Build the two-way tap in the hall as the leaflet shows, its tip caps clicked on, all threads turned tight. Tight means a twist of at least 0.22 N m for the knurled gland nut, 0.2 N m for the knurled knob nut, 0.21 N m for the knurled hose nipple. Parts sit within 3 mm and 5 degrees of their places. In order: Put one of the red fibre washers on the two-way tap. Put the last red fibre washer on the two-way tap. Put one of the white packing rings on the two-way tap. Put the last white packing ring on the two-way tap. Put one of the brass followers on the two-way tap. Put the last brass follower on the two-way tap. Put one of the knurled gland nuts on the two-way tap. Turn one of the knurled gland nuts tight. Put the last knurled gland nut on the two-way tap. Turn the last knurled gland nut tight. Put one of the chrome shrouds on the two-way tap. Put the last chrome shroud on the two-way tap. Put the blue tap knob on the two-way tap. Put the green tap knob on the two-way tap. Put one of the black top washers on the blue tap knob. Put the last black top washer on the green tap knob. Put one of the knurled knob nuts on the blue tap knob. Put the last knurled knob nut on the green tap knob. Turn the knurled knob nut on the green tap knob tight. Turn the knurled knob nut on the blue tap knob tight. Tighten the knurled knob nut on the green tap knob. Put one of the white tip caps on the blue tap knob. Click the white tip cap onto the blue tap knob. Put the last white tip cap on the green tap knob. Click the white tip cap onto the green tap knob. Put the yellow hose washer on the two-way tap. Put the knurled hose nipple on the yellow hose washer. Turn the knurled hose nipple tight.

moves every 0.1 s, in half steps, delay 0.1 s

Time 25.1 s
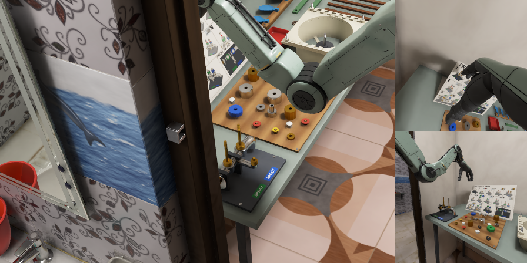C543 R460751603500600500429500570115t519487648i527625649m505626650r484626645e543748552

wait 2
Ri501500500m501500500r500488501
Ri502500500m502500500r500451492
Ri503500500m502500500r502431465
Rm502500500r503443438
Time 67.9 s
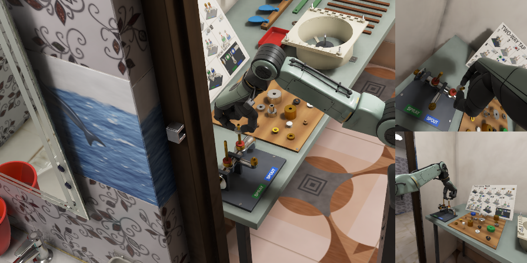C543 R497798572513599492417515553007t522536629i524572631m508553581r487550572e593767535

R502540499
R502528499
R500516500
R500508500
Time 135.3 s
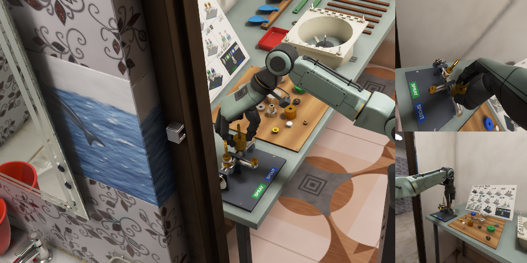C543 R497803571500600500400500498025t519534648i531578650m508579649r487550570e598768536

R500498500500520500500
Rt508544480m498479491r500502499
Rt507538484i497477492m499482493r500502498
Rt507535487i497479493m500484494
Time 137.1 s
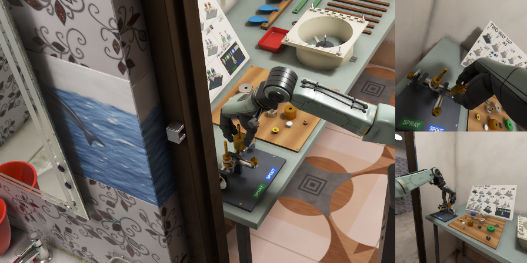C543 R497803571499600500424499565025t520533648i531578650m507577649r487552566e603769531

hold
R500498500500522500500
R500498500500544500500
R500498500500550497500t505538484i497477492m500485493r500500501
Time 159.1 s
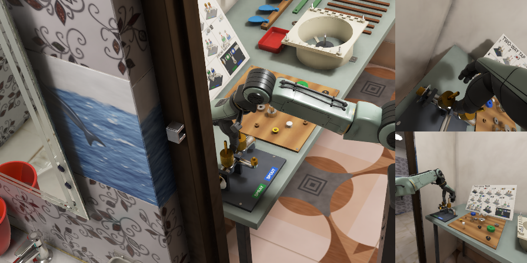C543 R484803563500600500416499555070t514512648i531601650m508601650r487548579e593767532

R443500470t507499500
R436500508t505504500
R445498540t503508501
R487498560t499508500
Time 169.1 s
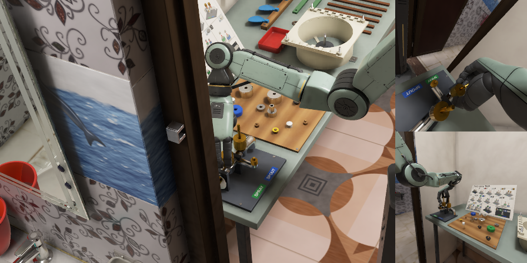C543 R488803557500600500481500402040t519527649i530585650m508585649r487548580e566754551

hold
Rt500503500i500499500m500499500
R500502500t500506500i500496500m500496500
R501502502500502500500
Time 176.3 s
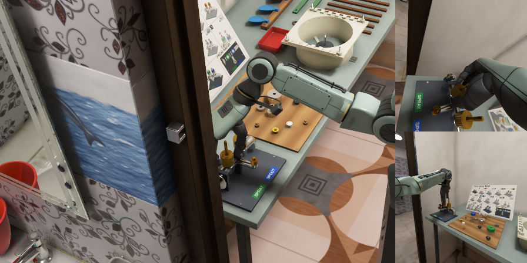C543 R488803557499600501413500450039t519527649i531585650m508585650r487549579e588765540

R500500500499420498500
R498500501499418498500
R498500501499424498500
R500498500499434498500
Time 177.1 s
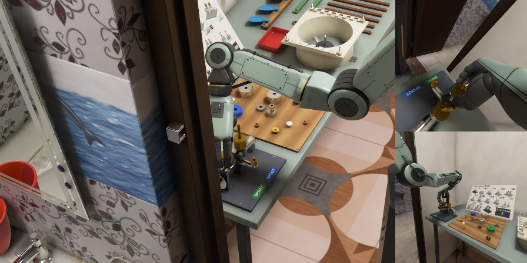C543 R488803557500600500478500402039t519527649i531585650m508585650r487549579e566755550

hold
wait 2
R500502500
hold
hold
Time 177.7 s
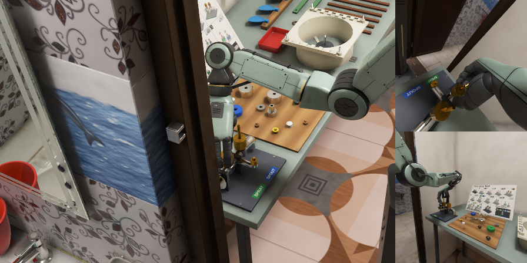C543 R488803557500600500478500403039t519527649i531585650m508585650r487549579e566755550

R500500500
hold
Rt501502500i500498500m500498500
Rt501506500i500495500m500495500
R500500500500502500500i500495500m500495500
Rt500505500i500495500m500495500
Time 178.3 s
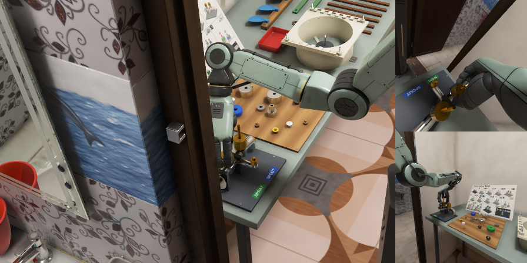C543 R488803557500600500477500403032t520531649i531582650m508581650r487549579e566755550

R500500500500502500500t500501500i500499500m500499500
Rt501519495i499491498m500491497r500500499
R500500500500504500500t504537485i498482494m499483492r500500496
R500500500500518500500t506549477i497476491m499477489
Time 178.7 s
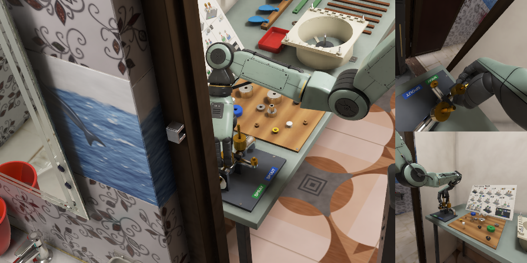C543 R488803557500600500476500403028t520533649i531580650m508580650r487549579e567755550

R502498499501534502500r500500496
R502498499501550502500i496475491m498476490r500500497
R502498499500562500500t507547477m498476489r500500497
R502498499500566500500r500501497
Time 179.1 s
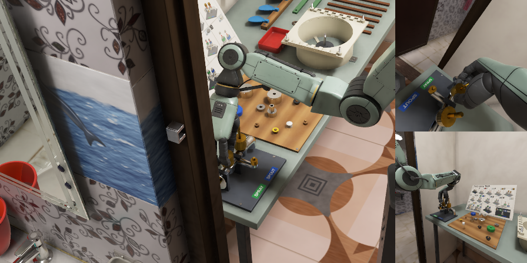C543 R488803557501600500442500418025t519534648i532579650m507578649r487549573e576761546

R500498497501564502500
R500498497501564502500r500501497
R500498497501564502500
R500498497500558500500r500501497
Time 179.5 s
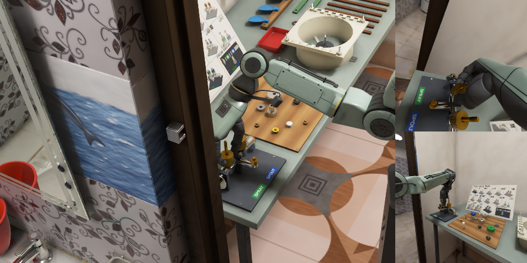C543 R488803557500600500410500456025t519534648i532579650m508579649r487550569e589766539

R499498498500546500500
R499498498501526502500
hold
hold
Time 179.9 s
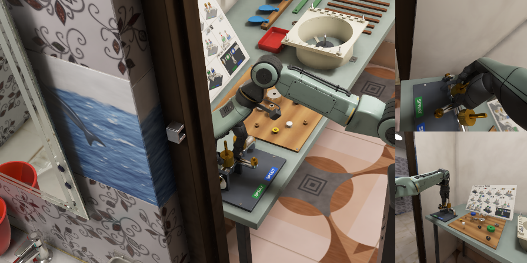C543 R488803557499600500403499477025t518535648i532579650m508579649r487551568e593767536

R499498498500522500500t509547477r500501500
R499498498500544500500
R499498498502550499500
R498498497502550499500
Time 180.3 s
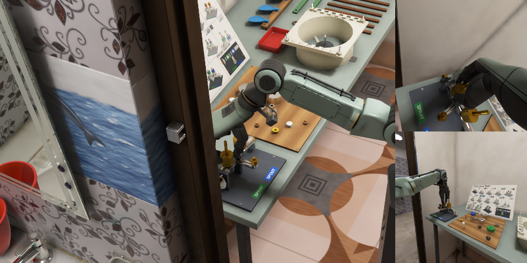C543 R488803557500600500400500503025t519535648i532579650m508579649r487552568e597768533

R496498498500552500500t509547477i495474490
R497498500500548500500
R497498500501530502500
hold
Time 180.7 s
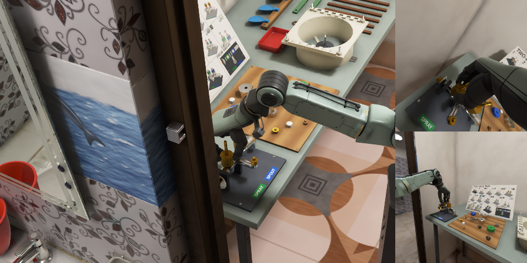C543 R488804556500600500406500535025t519534648i532579650m508578649r487552568e599768531

hold
R497498500502520499500
R497498500502544499500
R496498498500552500500
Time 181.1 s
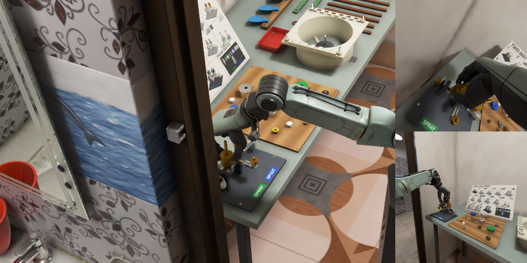C543 R488804556500600500411500546025t519534648i532579650m508578649r487552568e599768530

R497498500500550500500
R497498500500550500500
R497498500502548499500t511548477
R498498501502530499500
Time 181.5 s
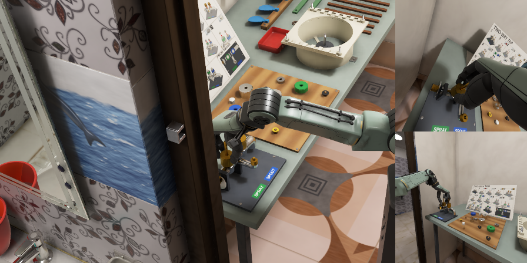C543 R488804556499600500439500579025t517534648i532578650m508579649r487552568e594768529

hold
hold
R498498501500514500500
R498498501500528500500
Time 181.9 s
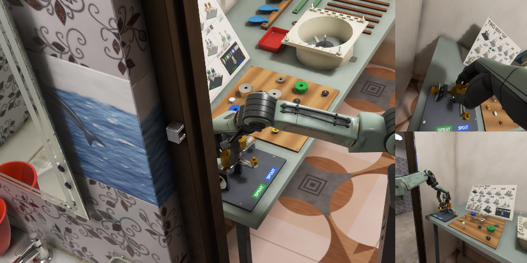C543 R488804556499600500443500582025t518534648i532578650m508579649r487552568e593767529

R498498501499532498500
R498498501500532497500
R498498501502532499500t513548476
R500498503500528500500
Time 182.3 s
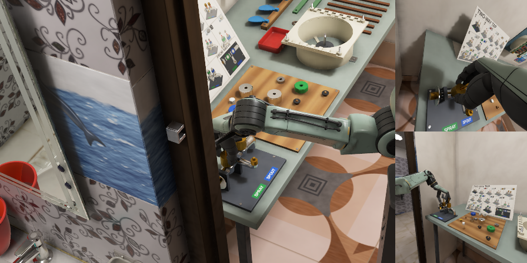C543 R488804556500600500466500594025t517535648i532577649m508579649r487552568e586766528

R500496503500518500500
hold
Rt515548476
hold
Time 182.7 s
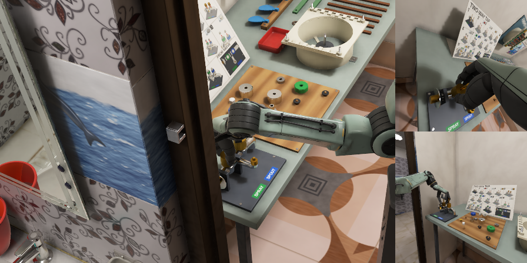C543 R488804556500600500473500596025t517534648i532577649m508579649r487552568e584765527

R500496503500504500500
R500498503500514500500
R500498503500524500500
R500496503499528498500t516548476i494475490
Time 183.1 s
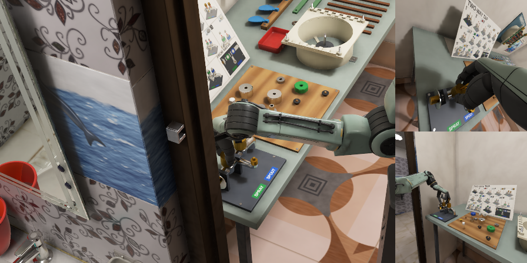C543 R488804556499600500481500598025t517534648i532577649m508579649r487552568e582764527

R500496503499530498500
R498498501500530500500
R500496500500528500500
R501496502500518500500t518549475i497475490
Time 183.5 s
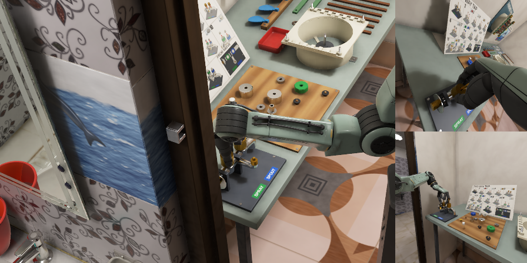C543 R488804556499600500499500600025t516534648i530578649m508579649r487552568e578763527

hold
hold
R501496502499504498500
hold
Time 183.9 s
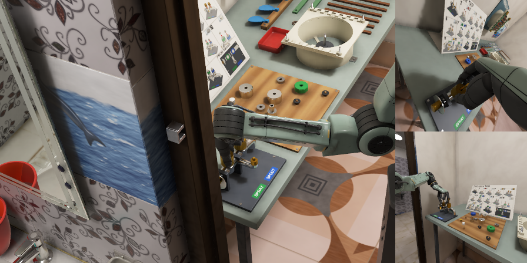C543 R488804556499600500503500600025t516534648i530578649m508579649r487552568e576762527

hold
Rt511527491i498487496m499488495
Rt501500500i500499500m500499500
Rt500499500i500501500m500501500
R500498500
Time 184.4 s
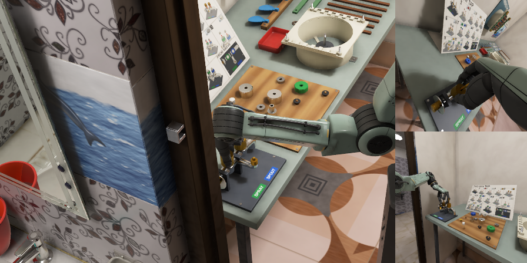C543 R488803556500600500503500600027t515533648i530578650m508579649r487552568e576762527

Rt501501500i500501500m500501500
Rt501501500m500501500
Rt501497500i499505500m500505500r500500501
Rt503493500i500508500m500508500r500498505
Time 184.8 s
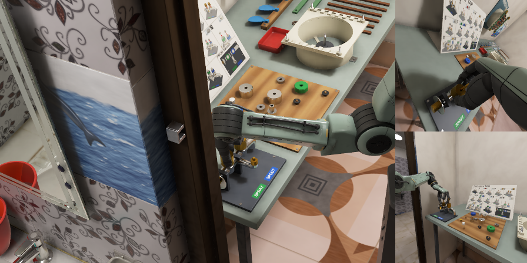C543 R488803556500600500505500600031t515531649i530581650m508581650r487552568e575762527

Rt504494500m500506500r500497508
Rt503498500i501502500m500501500r500497508
Rt501501500i500499500m500498500r500499506
Ri500497500r500500504
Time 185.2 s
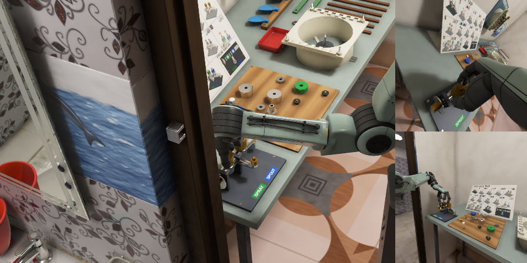C543 R488803556500600500505500600042t519526649i531587650m508587650r487548577e575762527

Rt500501500
Rt500501500m500499500
hold
R500500500500490500500
R501500502500472500500
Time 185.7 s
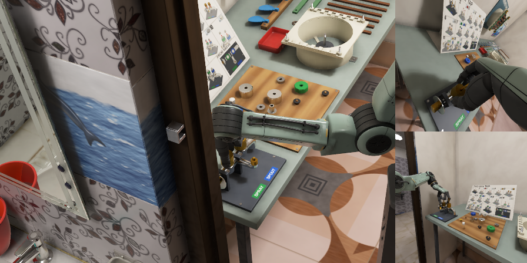C543 R488803556500600500505500600040t519527649i530585650m508585650r487549579e575762527

R503500500500454500500
R503500500500438500500
R503500500500428500500
R503500500500426503500
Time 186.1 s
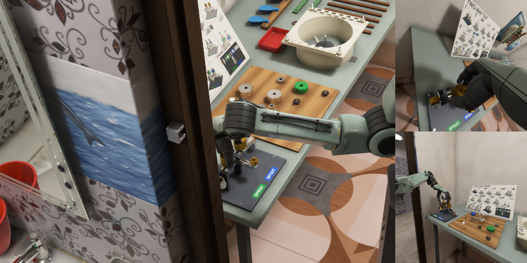C543 R488803556501600500472500596039t519527649i530585650m508585650r487549579e584765528

R500500500500428503500
R500500500500432500500
R501500502500434500500
R501500502498438501500
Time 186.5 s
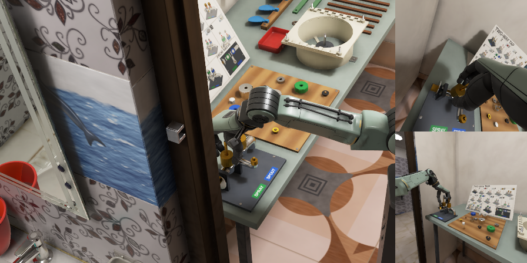C543 R488803556501600501421501562039t519527649i530585650m508585650r487549579e597768530

R500500500498440501500
R502500499498444501500
R501500502500450503500
R501500502500468503500
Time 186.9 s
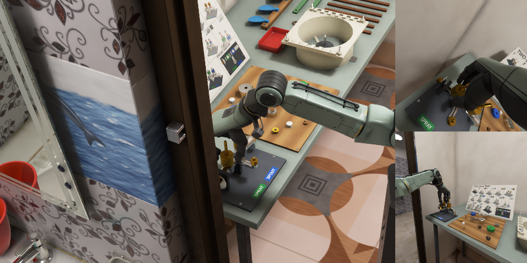C543 R488803556500600500402500521039t519527649i530585650m508585650r487549579e598768532

R500500500
hold
hold
hold
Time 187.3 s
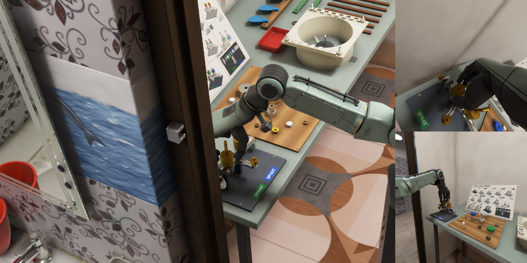C543 R488803556499600500401499512039t519527649i530585650m508585650r487549579e598768532

Rt500501500i500499500m500499500
Rt500505500i500495500m500495500
hold
Rt500505500i500495500m500495500
Rt500499500i501500500m500495500
Rt500499500m500499500
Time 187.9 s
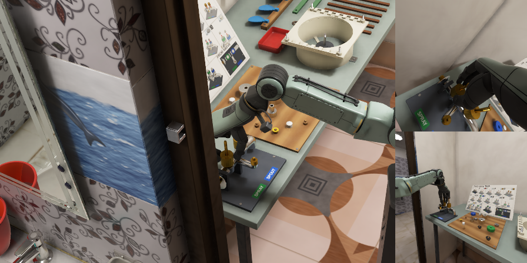C543 R488803556499600500401499512031t519530649i531581650m508579650r487549579e598768532

Rt502517496i499491498m499493497r500500499
Rt503533489i498483495m499486494r500500496
hold
R500498500499514498500t503534487i497483494m499484493r500500496
R500498500499530498500t503534487r500500497
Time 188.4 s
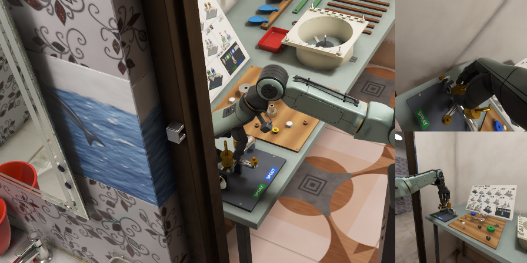C543 R488803556499600500401499512026t520533648i532578650m508578649r487549576e598768532

R500498500502536499500t505537485i497482494m499482492r500500497
R501498502502538499500t508541482i497480493m500479490r500501497
R501498504500540500500t512545479i496478492m500476489r500501497
R500498503500540500500t513545479r500501497
